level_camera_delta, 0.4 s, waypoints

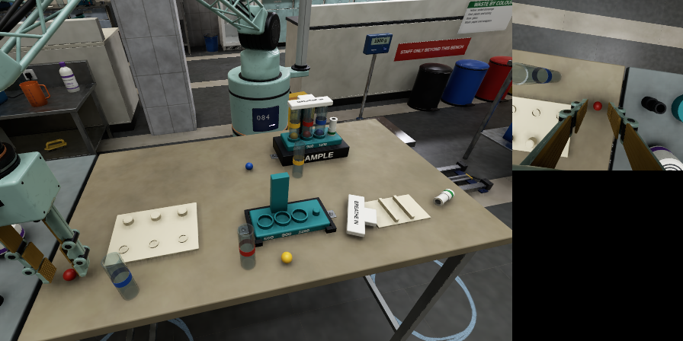R -393 466 302, 0 100 0, -98 0 -22, 52. Base. Camera 1369, -2 61 79, 100 2 0

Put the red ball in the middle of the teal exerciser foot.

R500514500500500500500 B500500500
